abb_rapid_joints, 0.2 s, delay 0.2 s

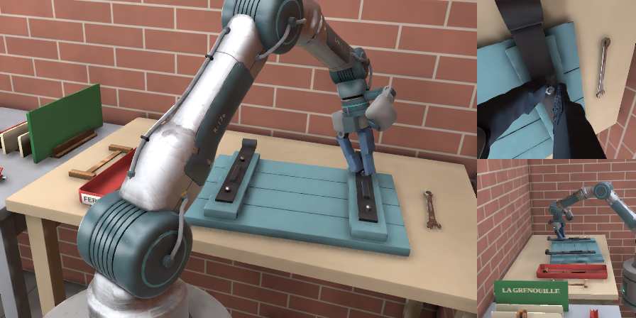R joints 23 38 78 -23 67 -164, 577 -326 65, -17 -32 -93, -45 -82 36, 17. Torso joints 29. Base. Camera -460 -280 518, 88 23 -41, 27 -96 4
MoveAbsJ [22.7,38.2,78.0,-23.0,67.4,-164.4], vmax, fine, tool0;
g_MoveTo 16.6;
Set_torso [29.0];
Set_base [0.0,0.0,0.0];

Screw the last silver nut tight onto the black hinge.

MoveAbsJ [22.5,39.0,78.4,-23.3,66.5,-164.7], vmax, fine, tool0;
g_MoveTo 9.6;
Set_base [0.0,-0.1,0.0];
